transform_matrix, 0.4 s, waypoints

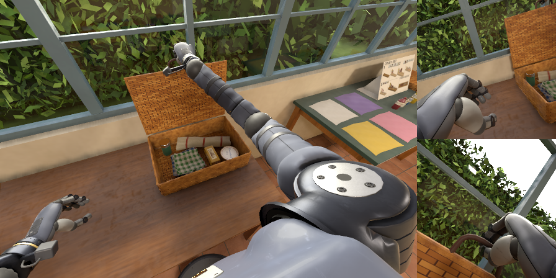R 831 -374 490, 77 -18 -62, 60 -13 79, 0, tips 16 39 123, 23 49 123, 6 46 123, -10 43 56, -22 42 51. L 471 171 282, 27 -45 -85, -94 8 -34, 30, tips 15 -24 124, 21 -70 126, 4 -69 125, -13 -70 122, -27 -72 109. Base. Head -35 48. Camera 116 -46 791, 55 -38 -74, -57 -82 0
right matrix: 0.222 0.604 0.765 0.831 0.975 -0.131 -0.179 -0.374 -0.008 0.786 -0.618 0.490; gripper: 0.000; thumb: 0.016 0.039 0.123; index: 0.023 0.049 0.123; middle: 0.006 0.046 0.123; ring: -0.010 0.043 0.056; little: -0.022 0.042 0.051
left matrix: -0.222 -0.936 0.274 0.471 -0.890 0.080 -0.448 0.171 0.398 -0.344 -0.851 0.282; gripper: 0.030; thumb: 0.015 -0.024 0.124; index: 0.021 -0.070 0.126; middle: 0.004 -0.069 0.125; ring: -0.013 -0.070 0.122; little: -0.027 -0.072 0.109
base: 0.000 0.000 0.000
head: -0.611 0.837

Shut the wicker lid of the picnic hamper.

right matrix: 0.222 0.570 0.791 0.787 0.975 -0.124 -0.184 -0.363 -0.007 0.812 -0.583 0.494; thumb: 0.016 0.051 0.119; index: 0.022 0.048 0.123; middle: 0.005 0.044 0.122; little: -0.021 0.041 0.052
left matrix: -0.221 -0.938 0.268 0.470 -0.888 0.080 -0.452 0.171 0.403 -0.337 -0.851 0.282; index: 0.021 -0.070 0.125
base: 0.000 0.000 -0.001
head: -0.608 0.837
